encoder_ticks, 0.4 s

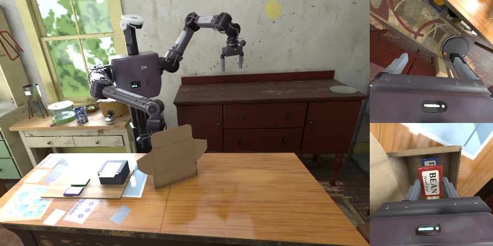R joints 91 6 -112 61 -72 12 54, 566 -59 97, -1 0 -100, -100 -4 1, 51. L joints 3 143 -9 92 -83 54 90, 366 489 454, 0 0 -100, 0 -100 0, 110. Torso joints 865. Base. Camera 1502 -285 743, -84 33 -42, 40 92 -7
3089,2116,771,2741,1229,2181,2667,51,2078,3680,1947,3093,1104,2659,3068,110,865,0,0,2048

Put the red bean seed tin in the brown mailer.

3012,2091,743,2673,1288,2149,2648,41,2079,3679,1946,3093,1104,2658,3068,110,865,0,0,2048
